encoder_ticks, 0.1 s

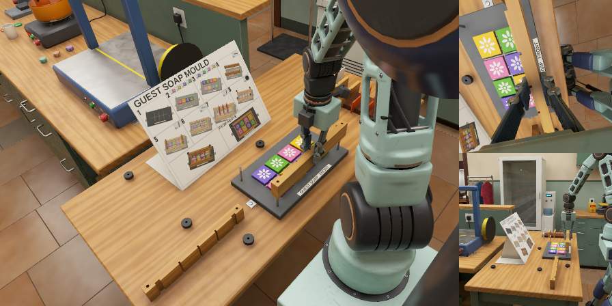R joints 44 14 6 132 -3 34 53, 300 -217 115, 0 0 -100, -100 -1 0, 21. Torso joints 411. Base. Camera -51 341 774, 56 -44 -70, -69 -72 -10
2552,2212,2116,3546,2019,2435,2653,21,411,0,0,2048

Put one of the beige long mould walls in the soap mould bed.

2548,2229,2113,3551,2015,2412,2657,13,411,0,0,2048
